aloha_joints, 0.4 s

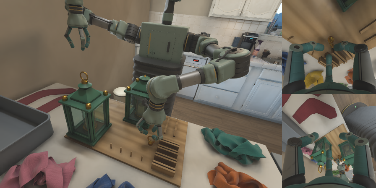R joints 128 69 -100 115 -118 136 62, 368 -372 360, 0 0 -100, -43 90 0, 63, tips 0 -40 147, 34 20 147, -34 19 147. L joints 91 24 -111 90 -113 82 -150, 526 111 77, 0 0 -100, -98 21 0, 28, tips 0 22 133, 19 -11 133, -19 -11 133. Torso joints 392. Base. Camera 963 186 530, -83 -27 -50, -36 93 9
[1.594, 0.412, -1.942, 1.569, -1.965, 1.428, -2.612, 0.20, 0.000, 0.022, 0.133, 0.019, -0.011, 0.133, -0.019, -0.011, 0.133, 2.225, 1.212, -1.747, 2.014, -2.058, 2.370, 1.074, 0.44, 0.000, -0.040, 0.147, 0.034, 0.020, 0.147, -0.034, 0.019, 0.147, 0.392, 0.000, 0.000, 0.000]

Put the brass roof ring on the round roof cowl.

[1.594, 0.414, -1.943, 1.570, -1.965, 1.427, -2.612, 0.20, 0.000, 0.022, 0.133, 0.019, -0.011, 0.133, -0.019, -0.011, 0.133, 2.221, 1.210, -1.744, 2.016, -2.056, 2.366, 1.080, 0.45, 0.000, -0.040, 0.147, 0.034, 0.020, 0.147, -0.034, 0.020, 0.147, 0.392, 0.000, 0.000, 0.000]
